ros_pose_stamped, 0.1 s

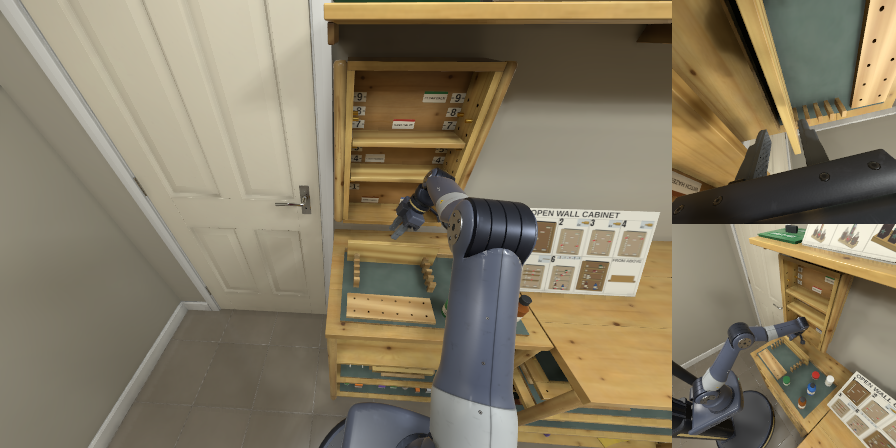R 641 130 1028, -5 41 -91, -98 -22 -4, 36. Base. Camera 24 176 1563, 73 20 -65, 26 -97 0
pose: {position: {x: 0.6407, y: 0.1301, z: 1.0276}, orientation: {x: -0.765, y: 0.609, z: 0.152, w: 0.148}}
gripper: {position: 0.0358}
base: {forward: 0.0000, left: 0.0000, turn_left: 0.000}

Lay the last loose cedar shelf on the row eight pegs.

pose: {position: {x: 0.6401, y: 0.1302, z: 1.0108}, orientation: {x: -0.763, y: 0.610, z: 0.161, w: 0.140}}
